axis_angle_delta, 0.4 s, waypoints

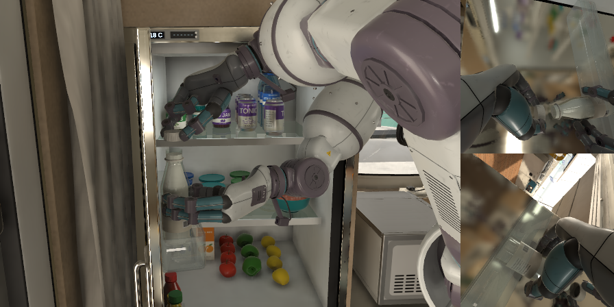R 500 444 249, 85 52 2, -52 86 -1, 69, tips 22 15 154, 29 103 155, 6 105 155. L 509 440 377, -2 77 -64, -100 -5 -3, 16, tips 21 -33 153, 23 -82 155, 9 -56 79. Camera -65 923 498, 66 -72 -22, -74 -67 -1

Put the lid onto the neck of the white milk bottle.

right position: 0.2 0.2 0.1; rotation: 0.45 -0.59 0.67 0.2; gripper: 6.3; thumb: 0.0 0.4 0.0; index: 0.0 -0.4 0.0; middle: 0.0 -0.4 0.0
left position: -0.2 0.0 0.1; rotation: -0.21 -0.61 0.76 0.1; gripper: 0.1; thumb: 0.2 -1.5 -0.4; index: 0.2 1.5 -0.4; middle: 0.0 0.0 0.0
